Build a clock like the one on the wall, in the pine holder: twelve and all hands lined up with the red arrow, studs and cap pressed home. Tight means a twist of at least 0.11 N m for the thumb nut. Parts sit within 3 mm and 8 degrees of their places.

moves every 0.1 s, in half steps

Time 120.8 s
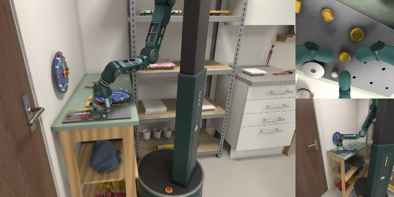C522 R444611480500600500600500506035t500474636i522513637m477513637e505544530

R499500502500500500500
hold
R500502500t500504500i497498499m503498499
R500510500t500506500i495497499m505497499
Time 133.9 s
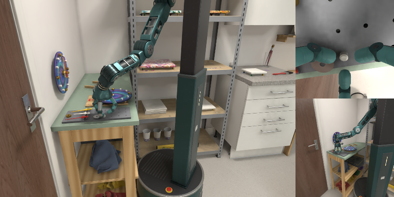C522 R446611470500600500584500446030t500477636i521512636m480512636e497533512

R498502499t500503500i498499500m502499500
R498510499t500505500i496498500m504498500
R497518500501500498500i496498500m504498500
R497518500t500504500i496497500m504498500
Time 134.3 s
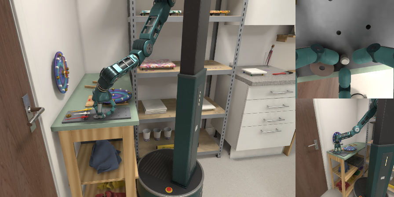C522 R446613470500600500584500446022t500482636i517510636m483510636e496531511

R499512502i496497500m504498500
Rt500503501i496497500m504498500
Rt500503500i496497500m504498500
Rt500504500i496497500m504498500
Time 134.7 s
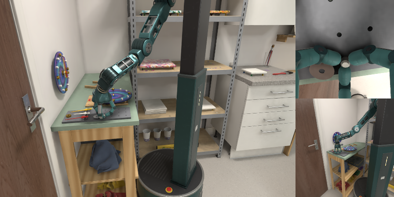C522 R446614470500600500584500446013t500485636i513507637m487507636e495530510

Rt500504500i496497500m504498500
Rt500504500i499500500m501500500
R500498500t500500499i497498498m503499498
R500484500t500503497i493496495m507496495
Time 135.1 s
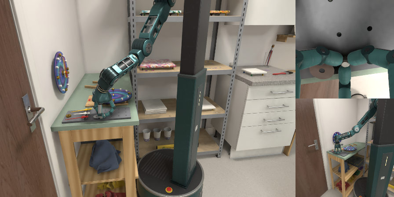C522 R446614470500600500584500446010t500487637i512507637m488507637e495530510

R499466504500504500500t500506495i489494492m510494492
R489450532500518500500t500507495i490494492m510494492
R476446565500534500500
R465454589500546500500t500506496
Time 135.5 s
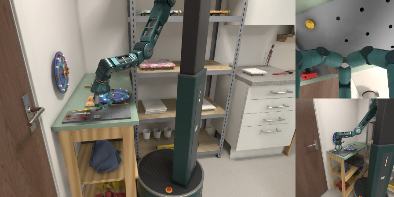C522 R442603479500600500573500432008t500488635i511506636m489506636e497535517

R458464604500554500500
R456478610500558500500
R458492611501558498500
R459506607501556498500
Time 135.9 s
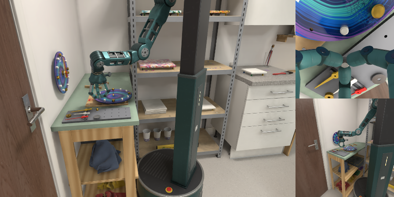C522 R433599503500600499537499407008t500488635i511506636m489506636e492538527

R464516596502552501500
R477524563502534501500
R488526529502516501500
R496516509
